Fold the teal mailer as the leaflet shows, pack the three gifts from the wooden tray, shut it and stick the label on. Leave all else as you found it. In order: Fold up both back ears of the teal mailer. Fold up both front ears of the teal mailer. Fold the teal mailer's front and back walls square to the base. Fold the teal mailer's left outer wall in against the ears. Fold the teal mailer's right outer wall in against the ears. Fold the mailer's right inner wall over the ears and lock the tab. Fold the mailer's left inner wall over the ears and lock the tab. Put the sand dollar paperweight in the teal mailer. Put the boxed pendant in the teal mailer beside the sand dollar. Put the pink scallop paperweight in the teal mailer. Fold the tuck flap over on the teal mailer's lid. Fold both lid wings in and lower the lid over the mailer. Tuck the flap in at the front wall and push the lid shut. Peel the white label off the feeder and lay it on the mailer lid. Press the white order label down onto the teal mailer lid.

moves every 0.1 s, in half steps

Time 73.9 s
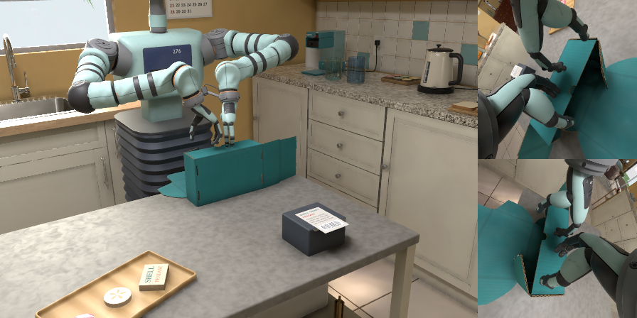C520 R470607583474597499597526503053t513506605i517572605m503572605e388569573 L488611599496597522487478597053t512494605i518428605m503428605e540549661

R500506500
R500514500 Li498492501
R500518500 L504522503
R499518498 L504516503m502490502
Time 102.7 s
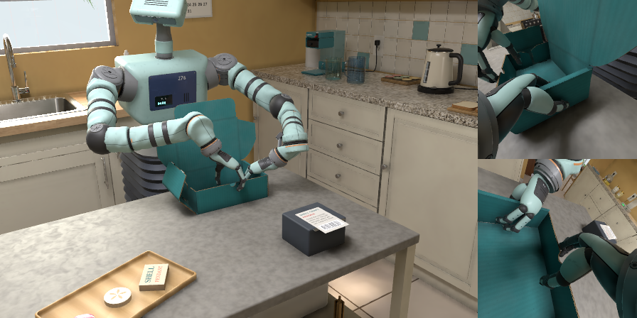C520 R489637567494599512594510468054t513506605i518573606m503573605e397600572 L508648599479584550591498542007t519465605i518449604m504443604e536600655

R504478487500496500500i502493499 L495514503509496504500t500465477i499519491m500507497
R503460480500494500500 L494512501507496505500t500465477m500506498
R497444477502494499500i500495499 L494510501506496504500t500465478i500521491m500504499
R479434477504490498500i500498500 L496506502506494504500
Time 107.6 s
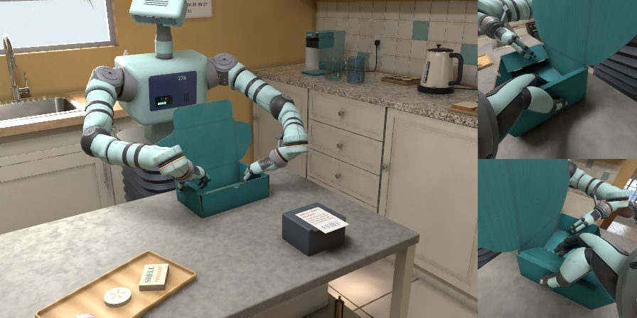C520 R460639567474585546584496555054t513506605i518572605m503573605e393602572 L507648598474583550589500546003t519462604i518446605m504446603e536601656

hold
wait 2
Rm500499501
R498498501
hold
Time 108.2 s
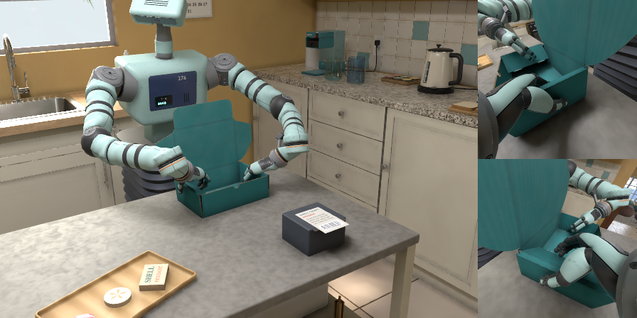C520 R460640567474585546584496555054t513506605i518572605m504573605e393602572 L507648598474583550589500546003t519462604i518446605m504446603e536601656

hold
R499500503
hold
R499498503
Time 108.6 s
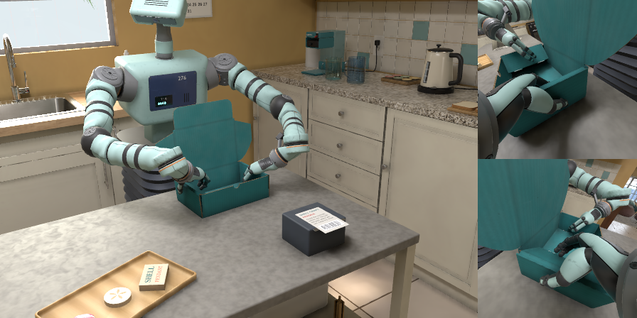C520 R460640567474585546584496555053t513506605i518572605m504573606e392602572 L507648598474583550589500546003t519462604i518446605m504446603e536601656

R499500503497498504500t500504500i500496500
R501506502496494511500t500510500i500490500m500500499
R501512502495490516500t500512500i500488500
R501514502491486518500t500511500i500488500
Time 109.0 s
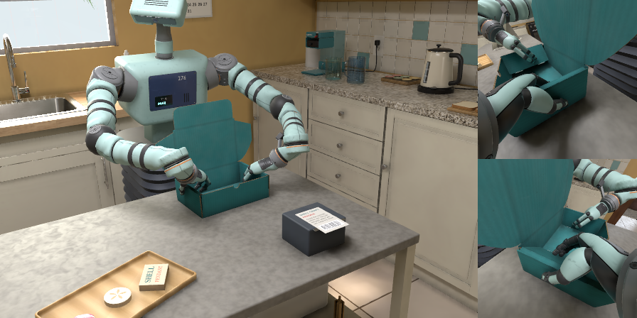C520 R460642567464584542580505559041t513514605i518563606m504573605e396601572 L507648598474583550589500546003t519462604i518446605m504446603e536601656

R500516500490484521500t500501500i500494500m500499501
R500516500490484521500t500515497i499490498m500494500
R497514499489486519500t502528491i499483494m500489499
R496512500490488516500t502528490i499483494m500490498
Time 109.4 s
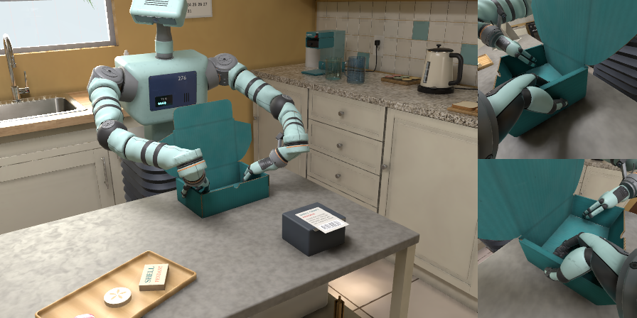C520 R459645566448580531572521567024t515523603i517554604m504565604e405598573 L507648598474583550589500545003t519462604i518446605m504446603e536601656

R498510501493490513500t501528489i499481493m500488498
R496510502494492510500t501527489i499479492m500491498
R496512500495494507500t501529487
R497512499496496506500t502529487m500495499 Lt505468479i499525488m500504498
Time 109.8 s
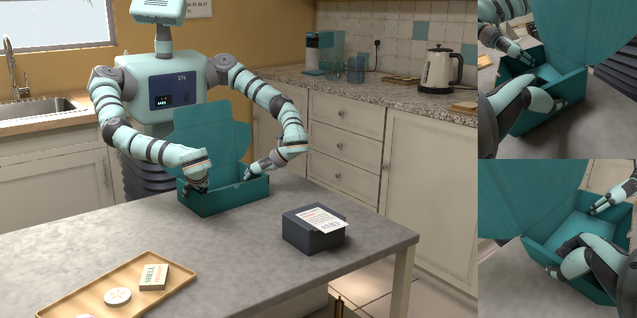C520 R458646565443578526568526569015t515526603i516552604m504556602e408596573 L507648598474583550589500546003t519462604i518446605m504446603e536601656

R498510501t502529486
hold
Rt501529486i501483493m500495499
hold
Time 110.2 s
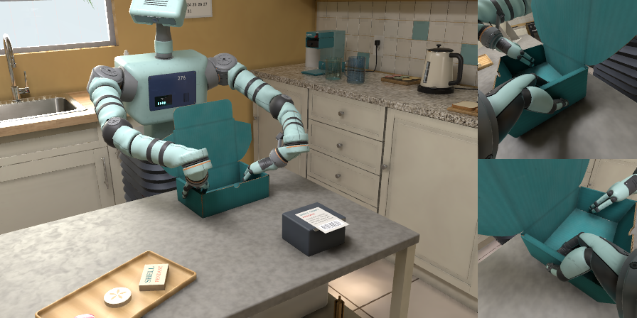C520 R458646565442577525567528569007t517530602i517547603m504552602e409596574 L507648598474583550589500546003t520462604i517447605m504447602e536601656

Rt501529485i501482492
R501504506502500499500
R501504506504504496500
R500504504507506492500
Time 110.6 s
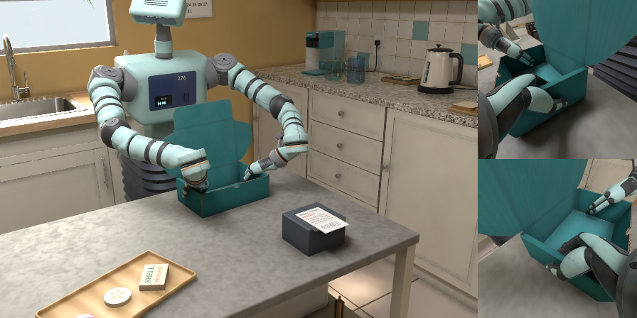C520 R458646565445579528569525568006t517529602i516546603m504549601e407597573 L507648598474583550589500545003t520462604i517447605m504447602e536601656

R497504504510510488500
R497504504512512487500
R497502504512512485500
R497502504512514483500
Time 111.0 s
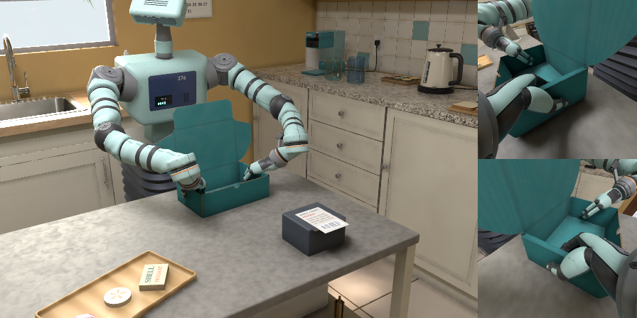C520 R458646565456581539577512563005t516531602i516547604m504549601e403599573 L507648598474583550589500545003t520462604i517447605m504447602e536601656

R496502502512516483500
R497502504512514483500i501481489
R497502504512514483500
R497502504512514485500t502526486i501479489
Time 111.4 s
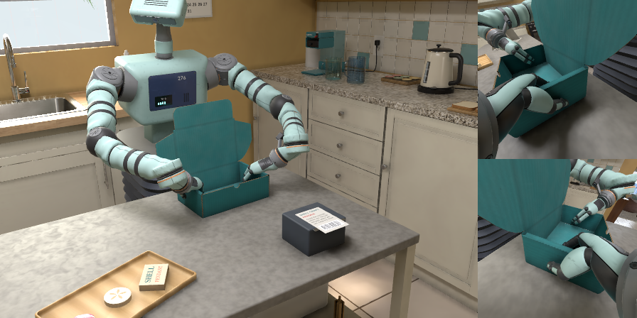C520 R457646564471582549584497555004t516533601i516548604m504550602e396603573 L507648598474583550589500545003t520462604i517447605m504447602e536601656

R497502504512514485500
R499500503510514484500
R499500503509512487500t502524487i500478488m500498499
R499502503508508489500
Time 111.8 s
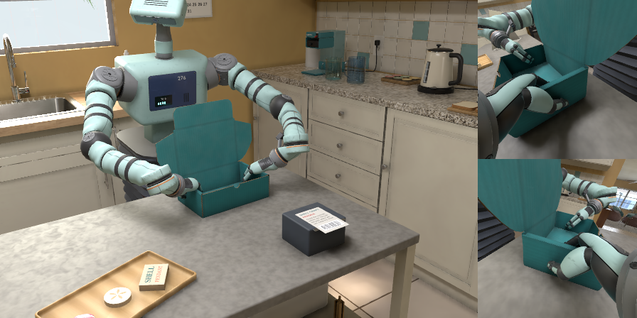C520 R457646564484581557587485547004t516533601i517549605m504551602e391606573 L507648598474583550589500545003t520462604i517447605m504447602e536601656

hold
hold
Rt501523489i499477487
R501500506
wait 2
R503500505498498505500
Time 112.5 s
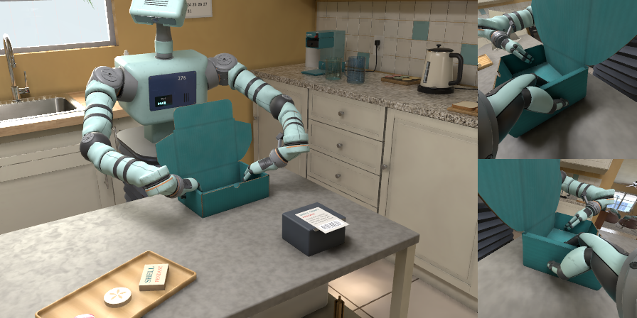C520 R457646564485581557587483546004t516534601i517549605m504551602e390607574 L507648598474583550589500545003t520462604i517447605m504447602e536601656

R504500507495492512500
R505500506492488515500
R505500506490488516500t502522488i500476486
R504500507489488514500
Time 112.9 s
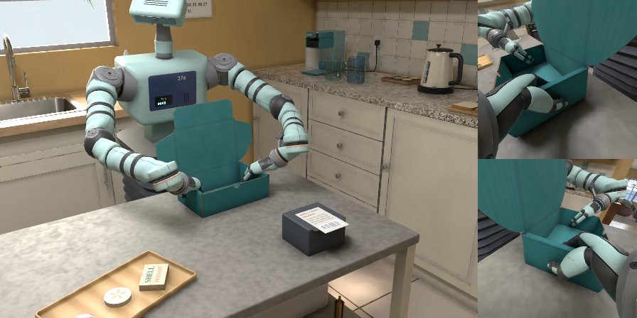C520 R457646564473582551584495554004t516533602i517548604m504551602e395604573 L507648598474583550589500545003t520462604i517447605m504447602e536601656

R503500505491490513500
R503500505496494509500
hold
hold
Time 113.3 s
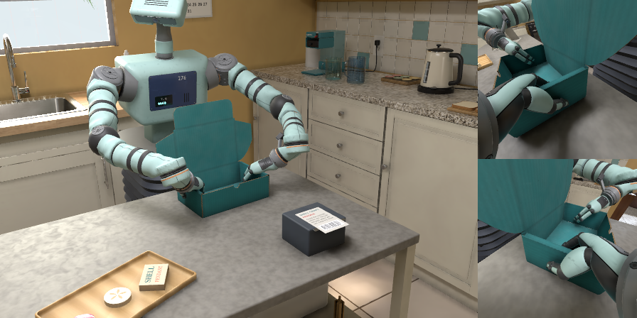C520 R457646565465582546581503558004t516532602i516548604m504550601e398602572 L507648598474583550589500545003t520462604i517447605m504447602e536601656

R499498503t502524487m500499500
hold
hold
hold
R499498503
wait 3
Rt503523489i500477487
Rt501511496i500489495m500499500
Rt500500499i499500500m500501500
Rt500499500i500501500
Rt500499500i500501500m500502500
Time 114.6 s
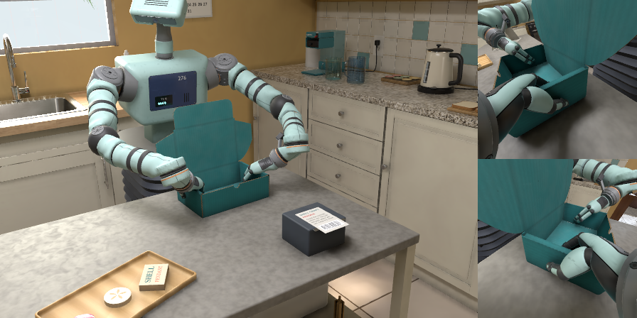C520 R457646565465582546582503558007t516530602i516550605m504551602e397602572 L507648598474583550589500545003t520462604i517447605m504447602e536601656

Rt500499500i500502500m500503500
Rt500498500i500503500m500504500
Rt500496500i500504500m500503500
Ri500503500m500500501
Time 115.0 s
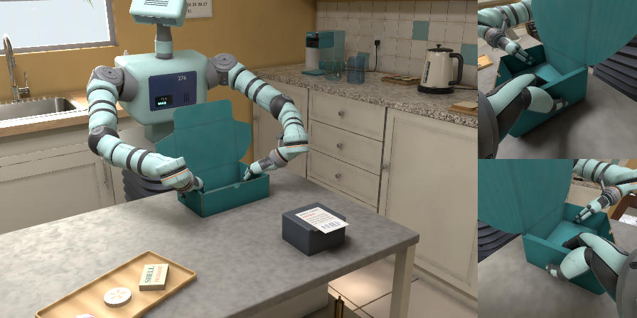C520 R457646565465582546582503558013t516528602i516553605m504555602e397602572 L507648598474583550589500545003t520462604i517447605m504447602e536601656

Rt499496501i500503500
Rt498496502i501503501m500501502
R501498502497496504500t497495502i501503501m500503502
R502502504493492508500m500504502
